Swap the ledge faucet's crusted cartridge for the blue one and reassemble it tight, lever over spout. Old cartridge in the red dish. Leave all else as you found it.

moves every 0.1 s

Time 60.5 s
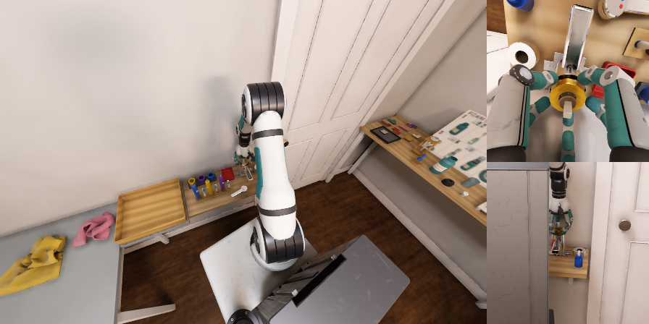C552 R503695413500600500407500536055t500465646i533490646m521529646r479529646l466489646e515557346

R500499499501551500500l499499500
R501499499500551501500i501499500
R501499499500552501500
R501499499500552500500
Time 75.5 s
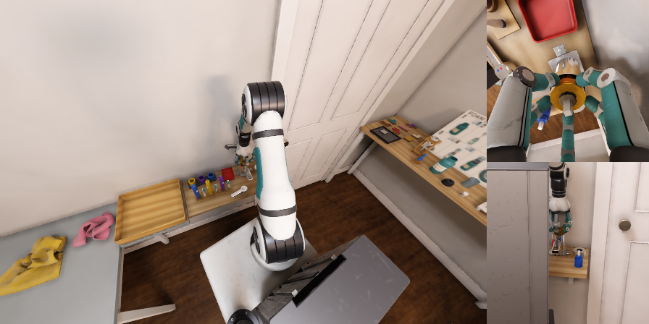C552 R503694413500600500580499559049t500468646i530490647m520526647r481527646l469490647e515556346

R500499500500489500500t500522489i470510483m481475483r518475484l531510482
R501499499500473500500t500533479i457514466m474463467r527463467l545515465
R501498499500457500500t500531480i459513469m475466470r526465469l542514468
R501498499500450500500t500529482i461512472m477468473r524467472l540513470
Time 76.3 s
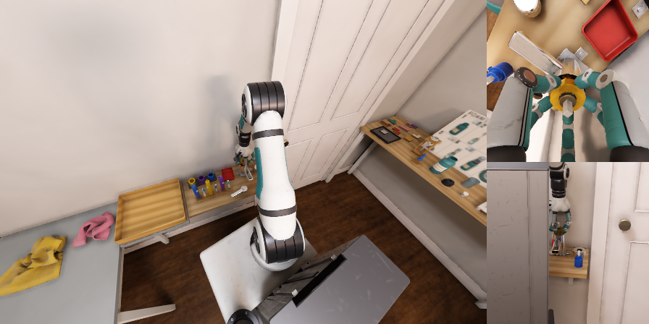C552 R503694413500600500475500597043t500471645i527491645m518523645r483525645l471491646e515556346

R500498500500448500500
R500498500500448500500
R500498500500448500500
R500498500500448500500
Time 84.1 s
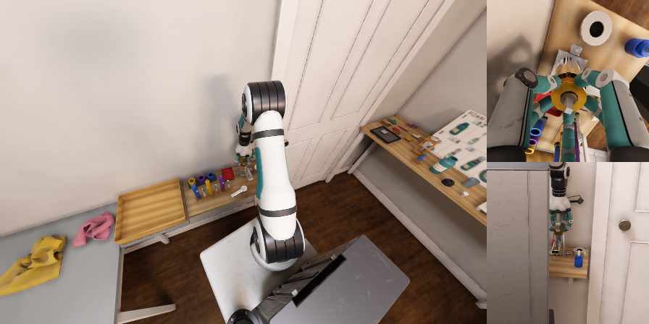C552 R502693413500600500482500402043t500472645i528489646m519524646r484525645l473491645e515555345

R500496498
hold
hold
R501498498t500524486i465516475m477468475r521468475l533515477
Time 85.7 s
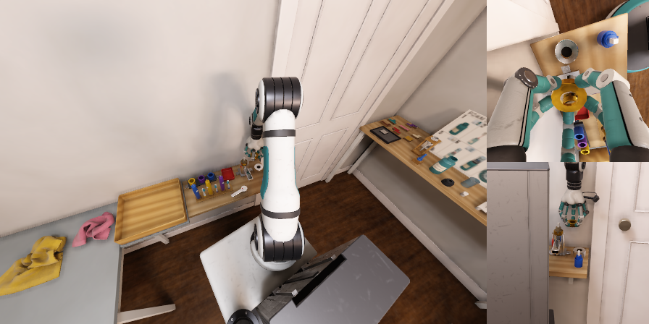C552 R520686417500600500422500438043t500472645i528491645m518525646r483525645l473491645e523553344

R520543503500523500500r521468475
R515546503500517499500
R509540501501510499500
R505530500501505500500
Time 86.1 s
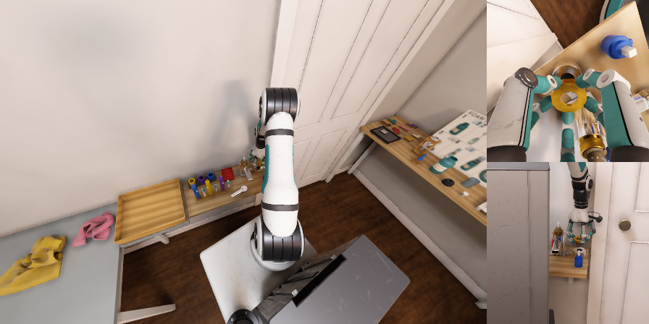C552 R526705418500600500408500461043t500472645i528492645m517526646r482524645l473491645e526564353

R502521498
R500514498500501500500
R500508499
R500505500
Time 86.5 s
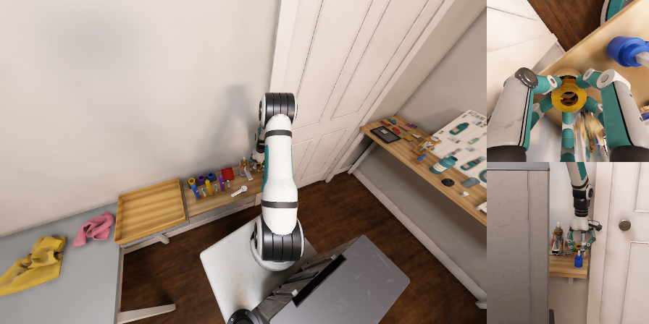C552 R527713418500600500407500463043t500472645i528492645m517526646r482524645l473492645e527569357

R500502500501500500500
Rm479466473r523469474
hold
hold
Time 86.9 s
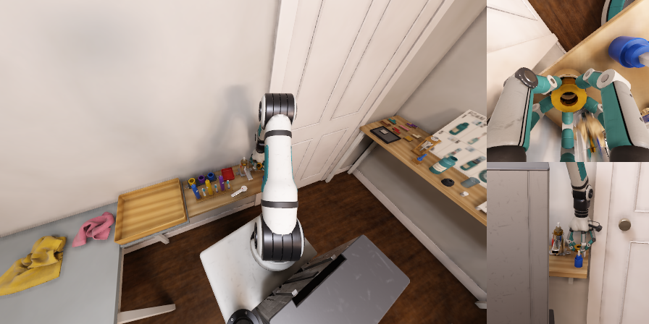C552 R527713419500600500407500464043t500472645i528492645m517526645r482524645l473492645e527569357

R500499499i464515474m479465473r524469474l534513477
hold
hold
hold
R500499499
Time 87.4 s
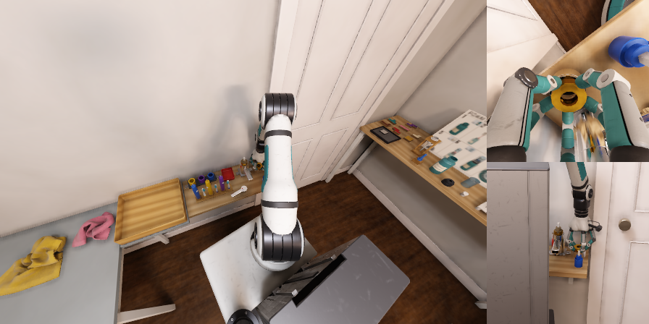C552 R527713419500600500407500464043t500472645i528492645m517526646r482524645l473492645e527569357

hold
hold
hold
R500500499t500517492i473512484m484473483r518476484l526509486
R500501499t500505498i491504497m495491497r506492497l508503497
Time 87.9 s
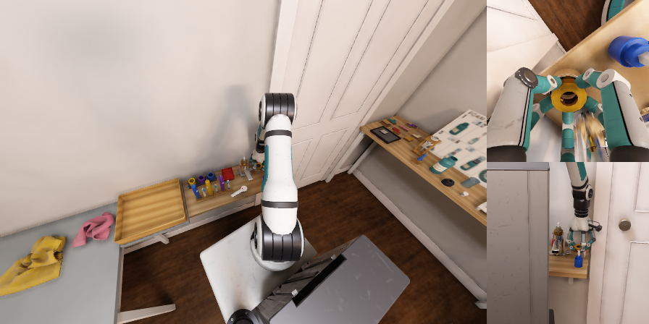C552 R527713419500600500407500464043t500472645i528491645m518526646r482524645l473492645e527569357

Rt500499500i500500501m500500501r500500501l500501500
Ri501500500m500501500r500501500l500500499
Rm500500499l500500499
Rt500500499i500500499m500500499r500500499l500500499
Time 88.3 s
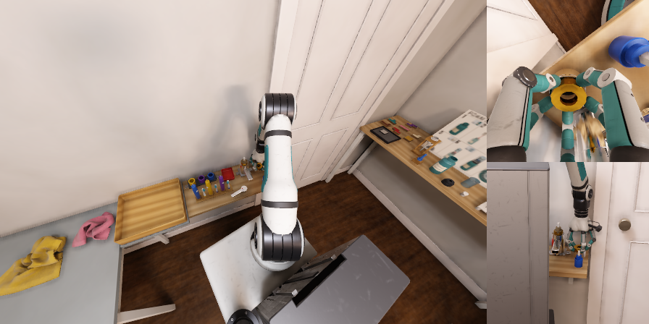C552 R527713419500600500407500463047t500470645i530490646m518527647r481526647l470492646e527569357

Rt500497499i502500499m502502499r499502499l498499499
Rr499502499
R500494499t500497500i502500500m502502500l498499500
R500487499m501501500r499502500l498499500
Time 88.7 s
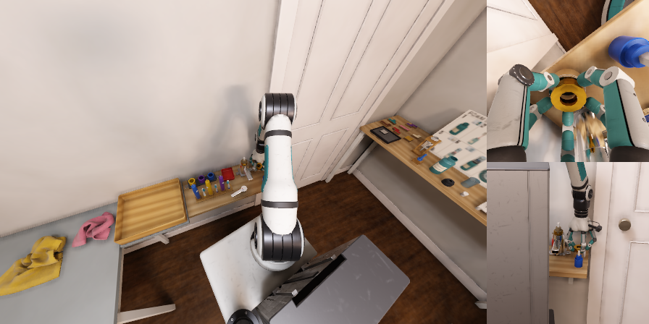C552 R527713418500600500407500464052t500467644i532490645m520529645r480527645l469491645e527569357

R500475499t500498502i502499501m501500501r499502501l497498501
R499465498500501500500t500497502m501500501
R493455497500504500500i502499501r499501501
R485450496500507500500l498499501
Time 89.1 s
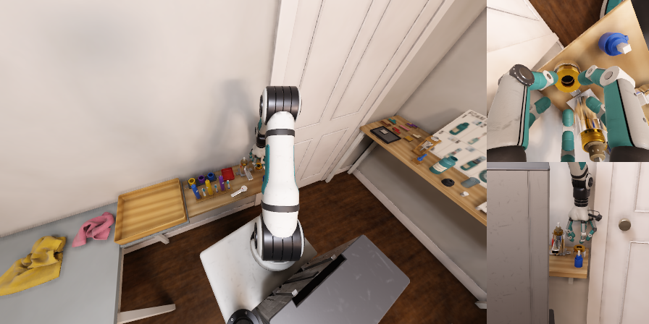C552 R526698418500600501406500466056t500464646i534490646m521530646r479529646l466489646e526559350

R476454494499511500500t500499500
R469462493499515500500i501499500
R464474492500517500500
R463486492500518500500
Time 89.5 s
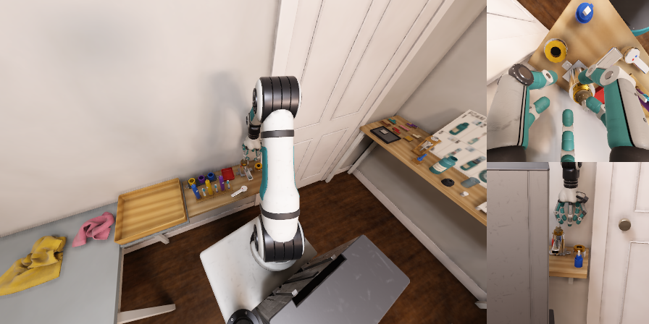C552 R513682416500600501401501487057t500463646i535489646m521530647r479529646l465489647e520550340

R470498493499515501500
R479506495500511501500
R489509497500506500500
R496508498500502500500
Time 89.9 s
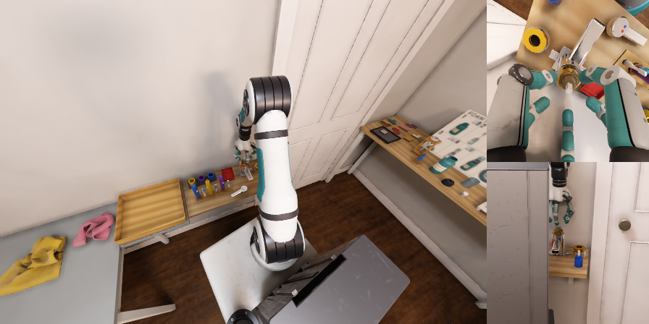C552 R503683413501600500400501504057t500463646i535489646m521530647r479529646l465489647e516551340

R499505499
hold
hold
hold
R501502500t500503500i497501500m498497500r502497500l503501500
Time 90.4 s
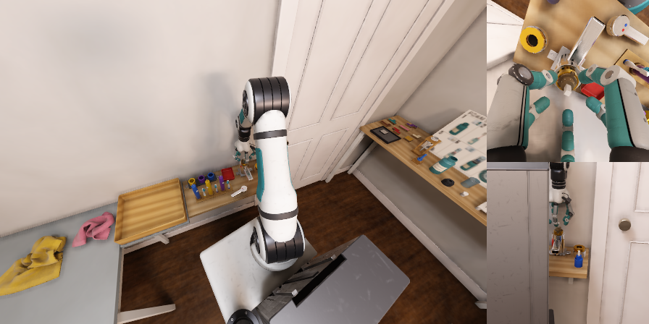C552 R502685413500600500400500504057t500463646i535489646m521530647r479529646l465489647e516551341

R501506500t500506500i494502500m496494500r504495500l507502500
R501510499t500509500i491503500m494492500r506492500l510503500
R501512499500500501500t500511500i489504500m494491500r507491500l511503500
R501511499t500511500i489504500m493490500r507490500l511503500
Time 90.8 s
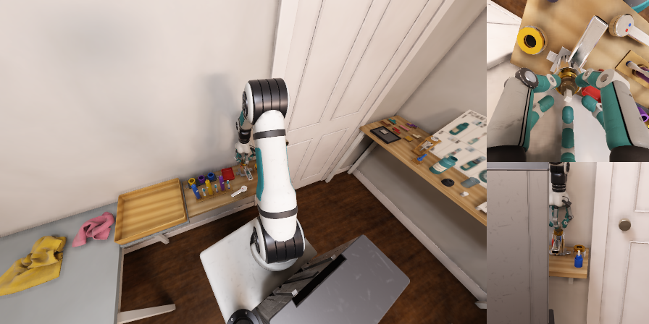C552 R503689413500600500400500504040t500472646i528491647m516523647r484523647l473491647e516553343

R501509500t500512500i488504500m493490500r507490500l512504500
R501505500
R501503499t500510495i485505492m491487492r509487492l515505492
R500502499t500522485i469510476m481473476r519474476l531510476
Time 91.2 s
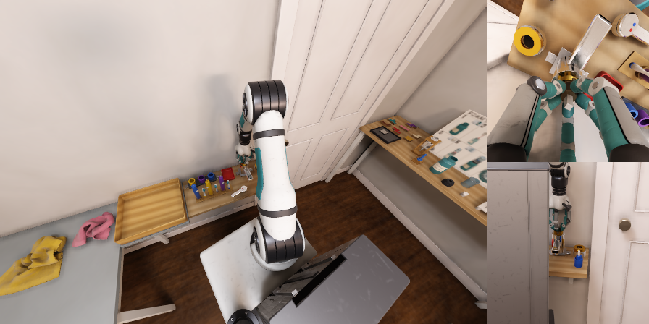C552 R503692413499600500400499504020t500482647i518494647m511515647r489514647l483495647e515555345

Rt500534471i457514455m473463454r526464455l542513455
Rt500530477i461512464m476467463r524468464l538512464
Rt500529479i462512466m476468465r523469466l537511466
Rt500531475i459513460m475465459r525466461l540512461
Rt500534471i456514454m473463453r526464454l542513455
hold
Ri456513454
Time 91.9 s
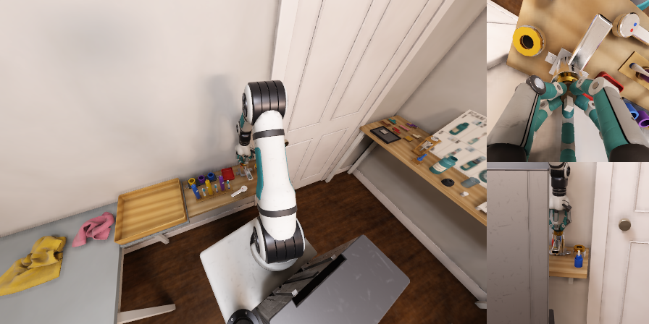C552 R503693413500600500400500504016t500484645i516495645m510513645r491512645l486496645e515555345

R501496499
R501492499
R500489499
R500486499
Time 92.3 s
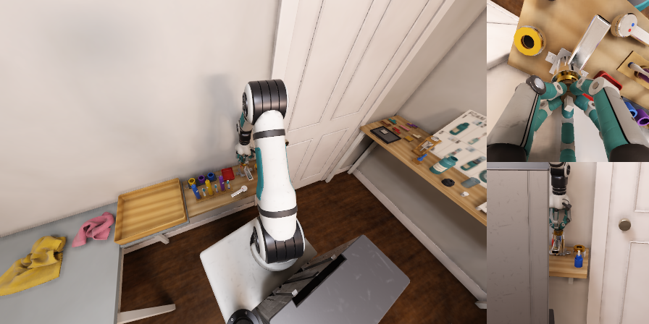C552 R503691413500600500400500504016t500484645i516496645m509513645r491512645l486495645e516554344

R500481499
R499471499
R494462497500501499500
R487458495
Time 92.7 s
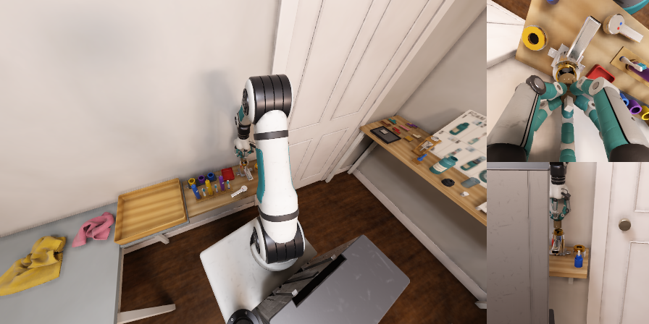C552 R501678413500600501400500505016t500484644i516496645m509514645r491512645l486495645e516549338

R477466491500501500500
R471481489
R467495488499502500500
R467506489
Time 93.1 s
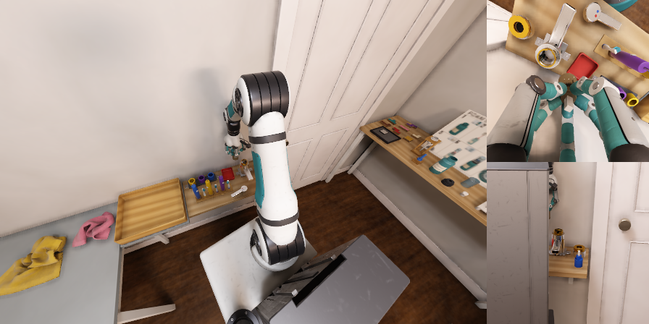C552 R487671408501600500400501507016t500484644i516496645m509514645r491512645l486495645e512545332

R471522489500502501500t500532473i457511457m476463456r526466458l540513459
R475536490500502501500t500528479i462509466m478466465r524470467l536511468
R482547493t500526481i463509469m479468468r523471470l534511471
R489550496t500530477i460510463m477465462r525468464l538512465
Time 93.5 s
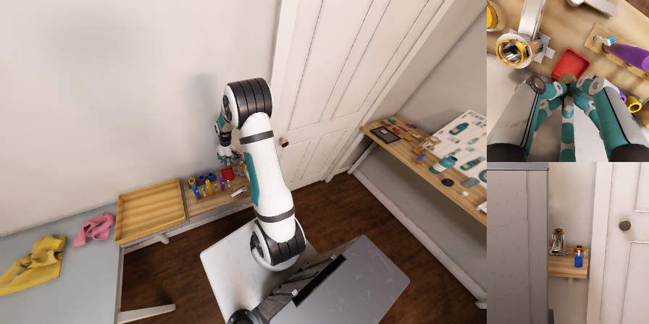C552 R478689405500600500400500509016t500484645i516496645m509514645r491512645l485495645e505551338

R495542497t500533473i457511456m475463455r526466458l541513459
R499530498t500534471i456512453m474462452r527465455l542513456
R501519499
R501511499t500532474i457511457m475463456r526466459l540513460
